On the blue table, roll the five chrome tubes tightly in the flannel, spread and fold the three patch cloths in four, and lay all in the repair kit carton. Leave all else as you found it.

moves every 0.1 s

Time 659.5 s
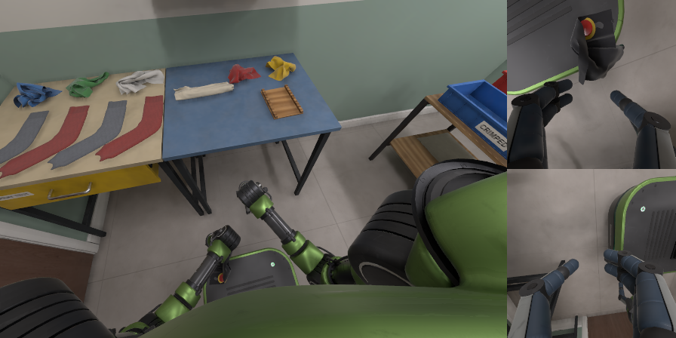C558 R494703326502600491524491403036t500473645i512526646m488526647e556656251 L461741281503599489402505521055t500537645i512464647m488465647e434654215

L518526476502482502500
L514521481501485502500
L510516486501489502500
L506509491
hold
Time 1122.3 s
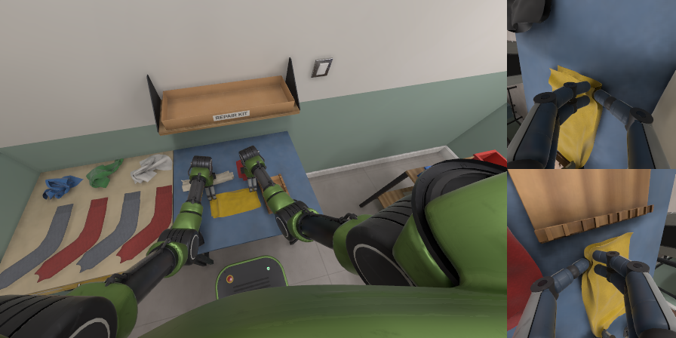C559 R498723354511587452516450415012t500484645i512513646m488514646e532650289 L446723342510587451473550582011t500516644i512487646m488488646e443649270

Rt500490502i500511502m500511501 Lt500510502i500489501m500487501
R500499501t500497500i500505500m500504500 L500499501t500503500i500495500m500494500
R499499503 L499499503t500502501m500499500
R499497506t500499500i500499500m500499500 L499497506t500502501i500501500
R499495507 L498495507t500502501
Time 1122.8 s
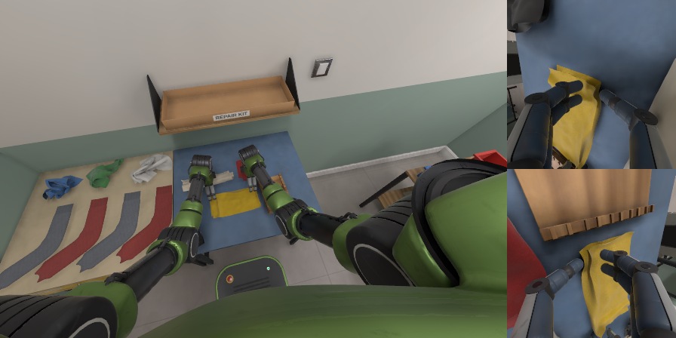C559 R497723355511587452516450415025t500479645i512521646m488521647e532649291 L445723343510587451473550582024t500521645i512479646m488479646e443648271

R499492507 L498492507
R498489507 L498488507
R498485507 L499485506t500499500
R498482506 L499482506
R499480504 L499480505
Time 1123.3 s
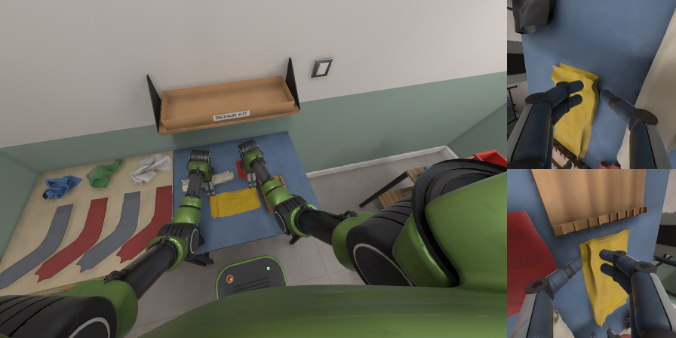C559 R497717359511587452516451415024t500479645i512520647m488520647e531648293 L445717347510587451473550582024t500521646i512480646m488480646e443647274

R499480503 L499480504
R500485501 L500485501
hold
hold
hold
hold
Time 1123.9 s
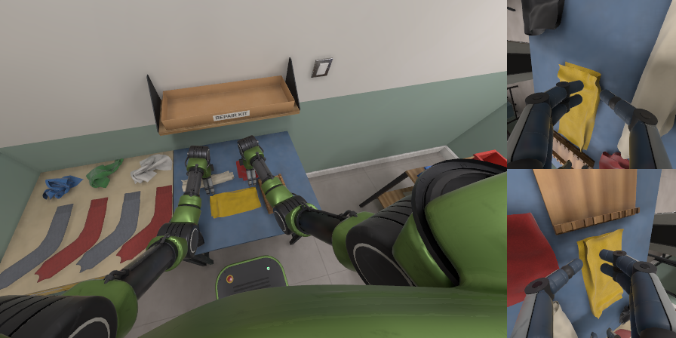C559 R497712359511587452516450415024t500479645i512520647m488520647e531648293 L445713348510587451473550582024t500521646i512480646m488480646e443647274

R500498498501503499500t500492500i500508500m500508500 L498498498501500500500
R499497496503506499500t500490500i500510500m500510500 L496497496502499500500
R497496493506510499500 L493496493504498500500
R496495490508513499500 L492495489506497499500
R495494488510516498500 L490493487508497499500
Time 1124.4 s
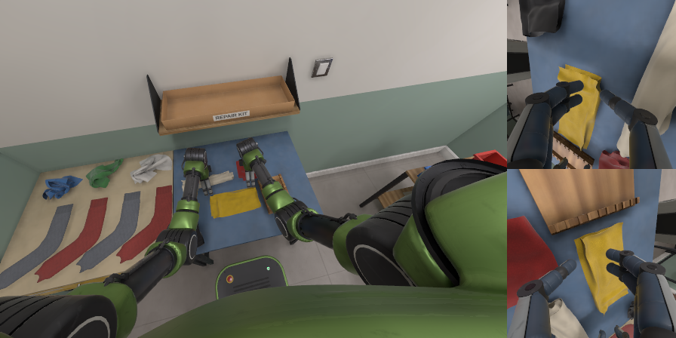C559 R495711357506590457504457410043t500469646i512529647m488530647e532649289 L442711345512589456471546584024t500521646i512480646m488480646e442649269

R495494487511518498500 L488492486509496500500
R494495487511519497500 L487492486509496500500
R493496487511519498500 L486493486508496500500
R492497487511519498500 L487493486508497500500
R492498487510519498500 L487493486508497500500
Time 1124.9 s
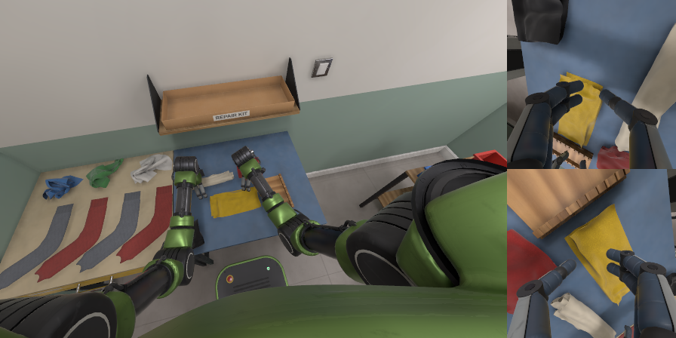C559 R493710353499596470479471407044t500469646i512530647m488530647e535653279 L437709341514594468467535588024t500521646i512480646m488480646e440654257

R491499486508520498500 L487493486508496500500
R489499486507521498500 L487493486508495499500
R489500485506522498500 L487494486508495499500
R488500486506521498500 L486494485508496499500
R487501485506521499500 L486494486508496500500
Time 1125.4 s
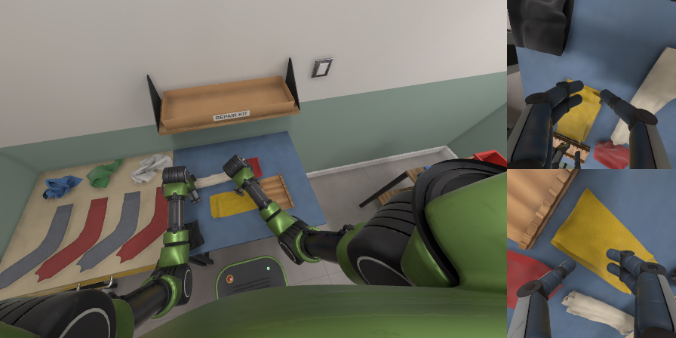C559 R488710348495598482449482416044t500469646i512530647m488530647e535655274 L431706335517597481462525589024t500521646i512480646m488480646e440657245

R487501485505521499500 L486494486507496500500
R487501485505522499500 L487494486507495500500
R487501486505521499500 L487494485508495499500
R488502487506521499500 L488495486508495499500
R489502489505521498500 L488495487508495499500
